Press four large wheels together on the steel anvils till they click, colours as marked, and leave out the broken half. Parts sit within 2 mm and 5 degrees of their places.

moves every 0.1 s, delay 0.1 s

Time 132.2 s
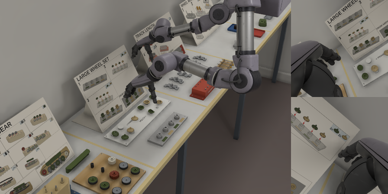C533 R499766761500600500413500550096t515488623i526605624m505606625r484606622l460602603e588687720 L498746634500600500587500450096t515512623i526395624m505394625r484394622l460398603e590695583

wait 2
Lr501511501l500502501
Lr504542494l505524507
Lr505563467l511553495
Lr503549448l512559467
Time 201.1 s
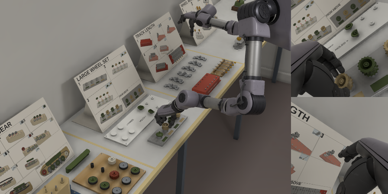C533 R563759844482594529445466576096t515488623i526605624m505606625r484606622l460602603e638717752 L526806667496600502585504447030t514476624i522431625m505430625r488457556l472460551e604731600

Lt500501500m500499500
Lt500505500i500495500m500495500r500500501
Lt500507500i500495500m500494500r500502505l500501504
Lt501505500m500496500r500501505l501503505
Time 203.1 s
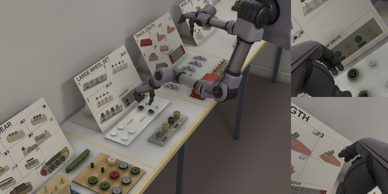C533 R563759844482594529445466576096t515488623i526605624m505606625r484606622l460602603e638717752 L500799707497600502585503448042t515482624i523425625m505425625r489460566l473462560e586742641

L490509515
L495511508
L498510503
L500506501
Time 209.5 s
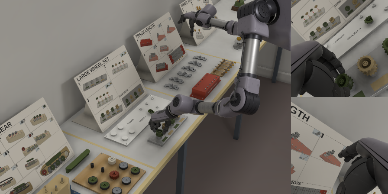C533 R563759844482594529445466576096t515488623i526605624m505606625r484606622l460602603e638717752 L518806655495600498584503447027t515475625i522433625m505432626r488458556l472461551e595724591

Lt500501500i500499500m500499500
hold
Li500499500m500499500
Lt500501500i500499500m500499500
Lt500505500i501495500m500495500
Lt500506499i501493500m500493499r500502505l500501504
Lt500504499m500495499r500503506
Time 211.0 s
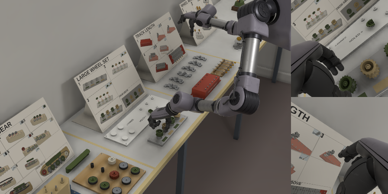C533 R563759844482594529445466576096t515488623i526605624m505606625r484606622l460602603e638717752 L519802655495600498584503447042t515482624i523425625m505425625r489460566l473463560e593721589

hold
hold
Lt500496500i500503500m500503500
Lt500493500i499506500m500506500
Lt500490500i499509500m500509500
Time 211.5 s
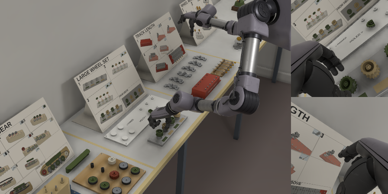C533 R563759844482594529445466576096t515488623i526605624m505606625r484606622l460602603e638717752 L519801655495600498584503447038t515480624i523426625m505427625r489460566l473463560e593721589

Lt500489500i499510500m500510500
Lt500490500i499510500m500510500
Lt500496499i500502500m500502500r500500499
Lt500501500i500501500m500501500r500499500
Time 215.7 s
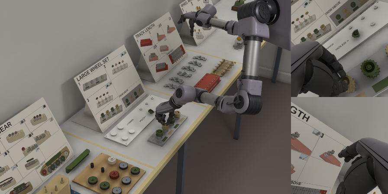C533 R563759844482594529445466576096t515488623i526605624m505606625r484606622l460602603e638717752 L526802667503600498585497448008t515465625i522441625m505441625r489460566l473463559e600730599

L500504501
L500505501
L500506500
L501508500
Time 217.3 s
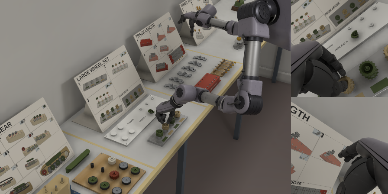C533 R563759844482594529445466576096t515488623i526605624m505606625r484606622l460602603e638717752 L527802669503600498585497448010t515462624i522436627m505438627r489460566l473463559e601731600

L516498527t500503501i500504499m500503499
L515501524i500503499
L510503517
L505504509i500501500
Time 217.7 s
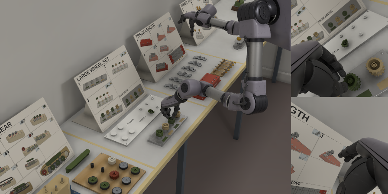C533 R563759845482594529445466576096t515488623i526605624m505606625r484606622l460602603e638717752 L533801679503600498585497448009t515465624i522441625m505441626r489460566l473463559e608736609

L502505504
L501506501
L500506500
L500506500
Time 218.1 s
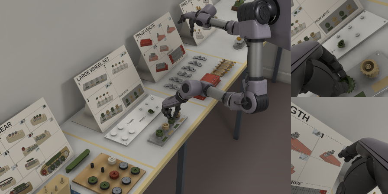C533 R563759844482594529445466576096t515488623i526605624m505606625r484606622l460602603e638717752 L534803680503600498585497448009t515465625i521441625m505441625r489460566l473463559e611738613

L500508499
L501509499
L501510498i500497501
L502510498t500497499
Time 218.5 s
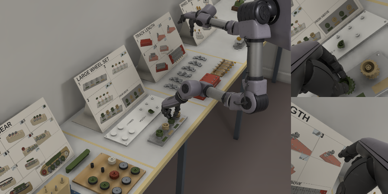C533 R563759844482594529445466576096t515488623i526605624m505606625r484606622l460602603e638717752 L533803681502600499585497448009t515467625i521443625m505443624r489460566l473463559e611738614

Li500496501m500497501
hold
Lt500496499i500495501m500496501
Lt500495499m500496502
L502505498i500494502m500496502
L502497498t500496499i500496501m500497501
L504493504t500493498i500501500m500501500r500500498l500500499
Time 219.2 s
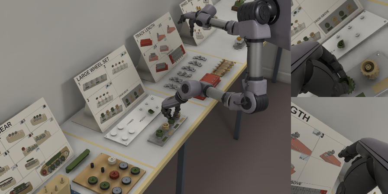C533 R563759844482594529445466576096t515488623i526605624m505606625r484606622l460602603e638717752 L533803681503600498585497448009t515466624i521442625m505442625r489460566l473463559e611738614

L507492512t500502501i500501500m500501500r500500499
L512494522t500503501i500501500r500500501l500500501
L516498528r500500501l500500501
L515501525
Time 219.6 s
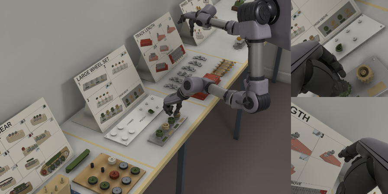C533 R563759844482594529445466576096t515488623i526605624m505606625r484606622l460602603e638717752 L536801685503600498585497448008t515464624i521441625m505441625r489460566l473463559e615740618

L511503517
L505504509
L502505504
L500506501
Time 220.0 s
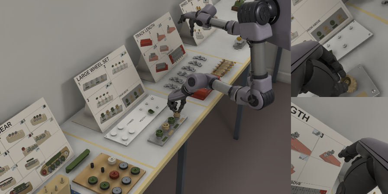C533 R563759844482594529445466576096t515488623i526605624m505606625r484606622l460602603e638717752 L541801693503600498585497448009t515465624i521441625m505441625r489460566l473463560e621741628

L500506500
L500506500
L501508499
L501509499t500499500
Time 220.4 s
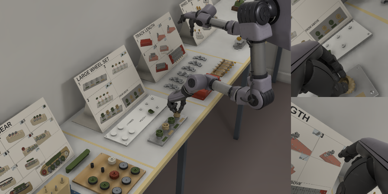C533 R563759844482594529445466576096t515488623i526605624m505606625r484606622l460602603e638717752 L541803693503600498585497448009t515466624i521442625m505442625r489460566l473463560e621742628

L501510498t500498500m500498501
L502510498i500497501
Lt500497500i500496502m500497502
hold
Lt500496500i500495502m500496502
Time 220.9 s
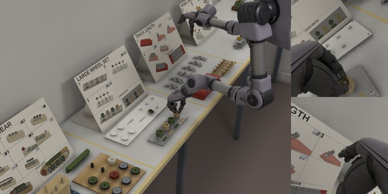C533 R563759844482594529445466576096t515488623i526605624m505606625r484606622l460602603e638717752 L541804693503600499585497448009t515467625i521443624m505443624r489460566l473463560e620742628

Lt500496499
L502506498t500499499i501490501m500492502
L502499498t500504499i501485501m500487502
L501496499500500501500t500510499i502481501m500483501
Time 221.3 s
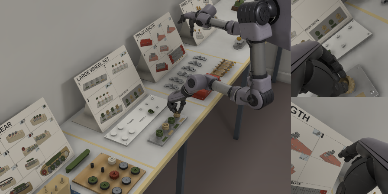C533 R563759844482594529445466576096t515488623i526605624m505606625r484606622l460602603e638717752 L541803693503600498585496448010t515465624i522441625m505440625r489460566l473463560e621742628

L500495500501500502500t500514500i502483500m500481500
L501496500502500503500t500512500i501493499m500491499
L502499500502500503500i500500499m500499499
L501500500502500503500t500503500i500503500m500503500
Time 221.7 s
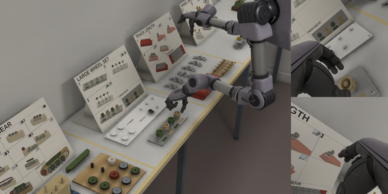C533 R563759844482594529445466576096t515488623i526605624m505606625r484606622l460602603e638717752 L542802693500600500585500448043t515480624i523422625m505421626r489460566l473463560e622741627

L500500500501500503500m500503500
L500502500
L500503500
L500504500
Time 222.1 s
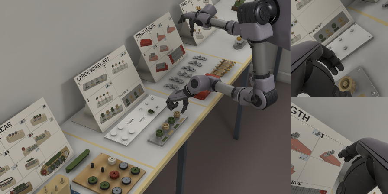C533 R563759844482594529445466576096t515488623i526605624m505606625r484606622l460602603e638717752 L542802693497600501585503448042t515482624i523425625m505425625r489460566l473463560e624741627

L500505500
L500507500
L500507500501500500500
L499505500
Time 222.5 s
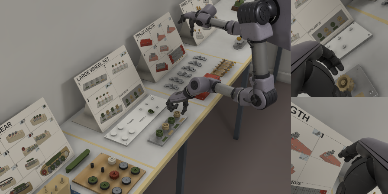C533 R563759844482594529445466576096t515488623i526605624m505606625r484606622l460602603e638717752 L542804693497600501585503448042t515482624i523425625m505425625r489460566l473463560e623741627

L500503500
L500502500
hold
hold
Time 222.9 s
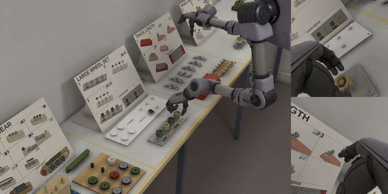C533 R563759844482594529445466576096t515488623i526605624m505606625r484606622l460602603e638717752 L542806693497600502585504448042t515482624i523425625m505425625r489460566l473463560e623741627

Li500501500m500501500
Lt500497500i500504500m500504500
Lt500493500i499508500m500508500
Lt500490500i499510500m500510500
Lt500490500i499505500m500505500
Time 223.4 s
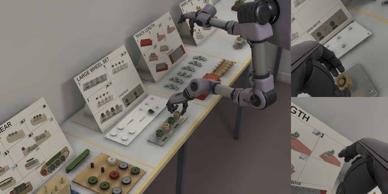C533 R563759844482594529445466576096t515488623i526605624m505606625r484606622l460602603e638717752 L542806693497600502585504448032t515477624i522431626m505431626r489460566l473463560e623741627

Lt501500500i500501500m500501500
Lt501494498i500503499m500503498r500500499l500500499
Lt501489497i500506498m500506497r500500497l500500497
Lt501486496i499507498m500507497
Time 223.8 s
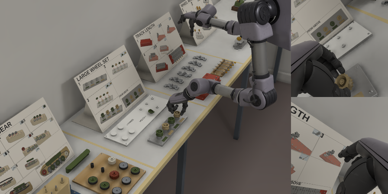C533 R563759844482594529445466576096t515488623i526605624m505606625r484606622l460602603e638717752 L542806693497600502585504448029t515477624i522432626m505433625r489460566l473462559e623741627

L500499500m500506498r500500497l500500497
L500498500t501486497i499508498m500507498r500500497l500500498
L500498500r500500497l500500498
L500498500r500500497l500500498
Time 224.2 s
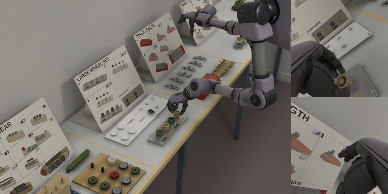C533 R563759844482594529445466576096t515488623i526605624m505606625r484606622l460602603e638717752 L542805693497600502585504448028t515476624i522433625m505433625r489460562l473462556e623741627

hold
Lr500499497l500499498
hold
hold
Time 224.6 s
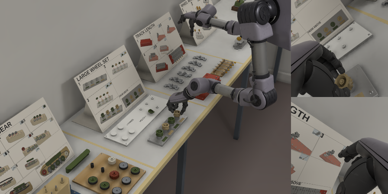C533 R563759844482594529445466576096t515488623i526605624m505606625r484606622l460602603e638717752 L542805693497600502585504448028t515476624i522433625m505433625r488459558l473462553e623741627

L500501500500501500500r500499499l500499499
L500502500500503500500
L500503500500503500500
L500502500500502500500r500499499l500499499
L500501500
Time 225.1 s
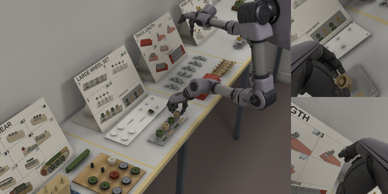C533 R563759844482594529445466576096t515488623i526605624m505606625r484606622l460602603e638717752 L542805693497600502584504446028t515476624i522433625m505433625r488458557l472461552e623741626

hold
hold
Lt500493499i500504499m500503499
Lt501500500i500501500m500501500
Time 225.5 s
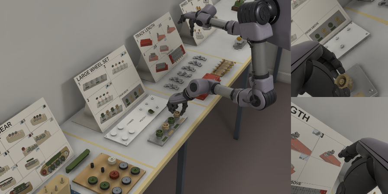C533 R563759844482594529445466576096t515488623i526605624m505606625r484606622l460602603e638717752 L542806693497600502583504445028t515476624i522433625m505433625r488457556l472460551e622741626

Lt500501500i500499500m500499500
hold
Li500499500m500499500
Lt500501500i500498500m500499500
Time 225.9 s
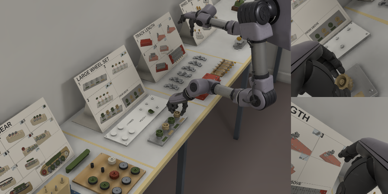C533 R563759844482594529445466576096t515488623i526605624m505606625r484606622l460602603e638717752 L542806693497600502583504445031t515478624i522432625m505432625r488457556l472460551e622741626

Lt500505500i501495500m500494500r500500501l500500501
Lt500506500i501494500m500493500r500502505l500501504
Lt500503500m500495500r500503506l500501504
Lt500499500r500502507l500501505
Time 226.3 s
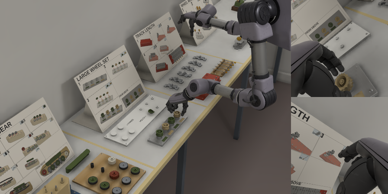C533 R563759844482594529445466576096t515488623i526605624m505606625r484606622l460602603e638717752 L542806693497600502583504445042t515483624i523426625m505426625r488459559l472461554e622741626

L500498500t500499500r500501505l500501504
L500493500t500499500l500501504
L497489494r500500502l500501502
L491487485500499500500
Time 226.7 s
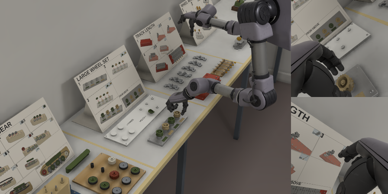C533 R563759844482594529445466576096t515488623i526605624m505606625r484606622l460602603e638717752 L542805693497600502583504445042t515482624i523425625m505425625r489460565l473462558e623741626

L486491476500498500500
L484497474500498500500
L487504478
L491510484500499500500
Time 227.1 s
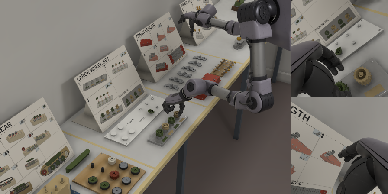C533 R563759844482594529445466576096t515488623i526605624m505606625r484606622l460602603e638717752 L537801685497600502585504447041t515482624i523425625m505425625r489460566l473462559e617739616

L495512491500498500500
L498510496
L500506500
hold
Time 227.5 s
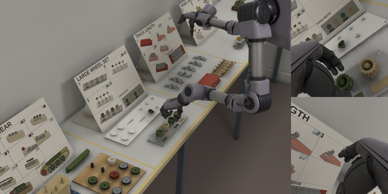C533 R563759844482594529445466576096t515488623i526605624m505606625r484606622l460602603e638717752 L534805680497600502586503448041t515482624i523425625m505425625r489460566l473462559e613738613

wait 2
Lt500498500i500502500m500502500
Lt500495500i499505500m500505500
Lt500492500i499508500m500509500
Lt500490500i499510500m500510500
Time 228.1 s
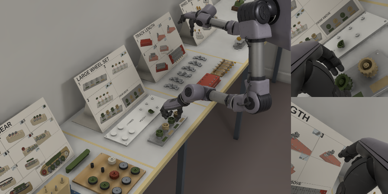C533 R563759844482594529445466576096t515488623i526605624m505606625r484606622l460602603e638717752 L534806680497600502586504448037t515480624i523427625m505427625r489460566l473462559e614738613

Lt500496500i499505500m500502500
Lt500498499i500501499m500502499
Lt501492498i500503499m500504498r500500499l500500499
Lt501487496i500506498m500507497r500500497l500500497
